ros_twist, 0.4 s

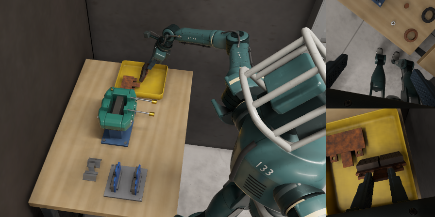R 188 -767 84, 38 -17 -91, -40 -92 1, 26. L 400 196 326, 0 0 -100, 0 -100 0, 110. Base. Camera 532 460 1243, -21 -62 -75, -96 28 4

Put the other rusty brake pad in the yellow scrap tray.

right_twist: {linear: {x: -0.063, y: 0.028, z: -0.063}, angular: {x: 0.00, y: 0.00, z: 0.00}}
right_gripper: {position: 0.022}
left_twist: {linear: {x: 0.000, y: 0.000, z: 0.000}, angular: {x: 0.00, y: 0.00, z: 0.00}}
left_gripper: {position: 0.110}
cmd_vel: {linear: {x: 0.000, y: 0.000}, angular: {z: 0.000}}
